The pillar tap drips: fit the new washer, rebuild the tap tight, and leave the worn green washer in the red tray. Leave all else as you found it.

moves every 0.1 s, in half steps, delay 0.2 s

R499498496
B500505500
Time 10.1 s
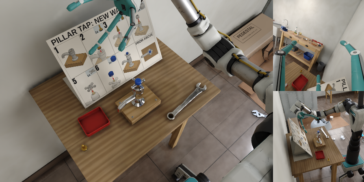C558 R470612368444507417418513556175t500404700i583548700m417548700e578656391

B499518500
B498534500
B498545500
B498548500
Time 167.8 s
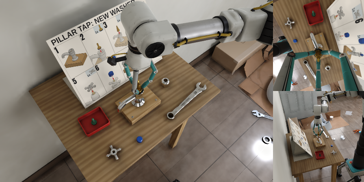C558 R501665360500600500504500600025t500480699i517509700m484509699e592599367

R500498498500360500500t500499501
R500498498500360500500i500501500
R499498496500360500500m500501500
R499498496500360500500e503474508
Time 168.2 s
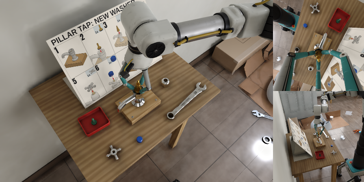C558 R501665360500600500434500575027t500480700i518509700m482510699e592595368

R499496496500360500500
R500496498500360500500
R499498496500360500500
R500498498500360500500
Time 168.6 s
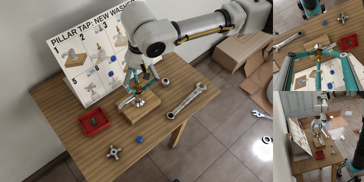C558 R501665360500600500400500507028t500480700i518510700m483510699e592591369

R500498498500360500500
R500498498500360500500e501480504
R499498496502360500500
R499498496502360500500
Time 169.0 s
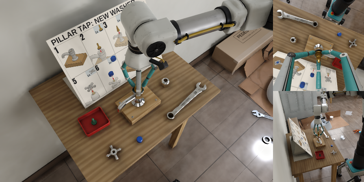C558 R501665360500600500423500436028t500480700i518510700m483510699e592589369

R499498496500360500500
R499496496500360500500
R500498498500360500500e503482504
R500498498500360500500
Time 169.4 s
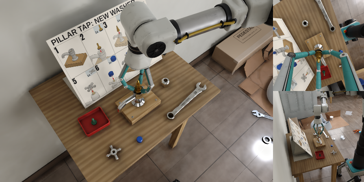C558 R501665360500600500489500401028t500480700i518510700m483510699e592586370

R500498498500360500500
R499498496500360500500
R499498496500360500500
R499496496500366500500e505480503
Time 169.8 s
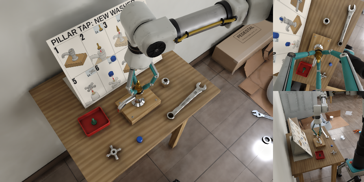C558 R501665360500600500562500421028t500480700i518510700m483510699e591584370

R500496498500402500500
R500496498
hold
hold
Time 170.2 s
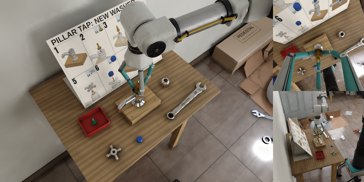C558 R501664360500600500597500476028t500480700i518510700m483510699e591581371

hold
hold
Rt500503500i497498500m502499500
R499498496500504500500t500505500i495497500m504498500
R499498496500512500500t500505500m504498500
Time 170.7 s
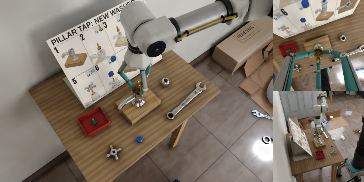C558 R501665360500600500598500481028t500480700i517510700m483510699e591581371

R499498496500528500500t500505500i495497500m504498500
R500498498500564500500t500501500i495497500m503497500
R500498498502600500500i499500499m504497500
R502500498502628500500t500505499i495498498m503497499
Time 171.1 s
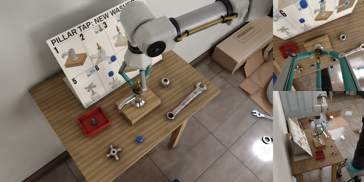C558 R501664360500600500596500472017t500485700i513507700m487508699e591582370

R499500496502642500500t500510497i490496496m509493496
R500498498500646500500t500512496i488494496m510492495e508514499
R500498498500648500500t500510496m511491495
R500498498500648500500
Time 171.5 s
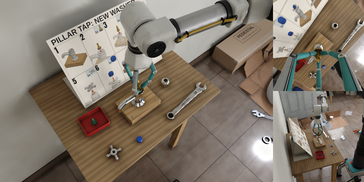C558 R501665360500600500557500418016t500485700i512507699m487509700e591585370

R499498496500650500500t500509497
R500498498500650500500
R500498498502650500500e504516497
R500498498502648500500
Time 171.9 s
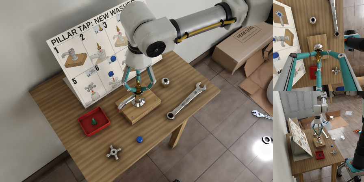C558 R501665360500600500480500402016t500486699i512507699m487509700e592588370

R500498498502648500500t500510497i487493495m512491495
R500498498500648500500t500512496i485492494m513490494
R500498498500650500500t500513496i484491494m514489494e503520495
R500498498500650500500i483490493m515489493
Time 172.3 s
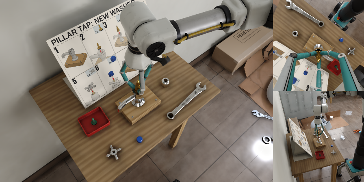C558 R501665360500600500415500447016t500486699i512507700m488509700e592590369

R500498498502650500500t500512496i484491494m514490494
R502498498502648500500t500513495i483490493m515489493e503518495
R502498500500648500500
R502498500500648500500
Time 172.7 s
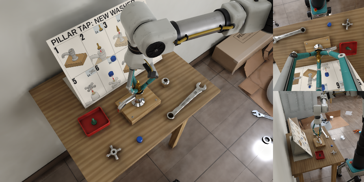C558 R501665360500600500404500526016t500486699i512507700m488509700e592594368

R502498500500650498500
R502498498500650498500e499520494
R502498498500650498500
R502498498500648498500
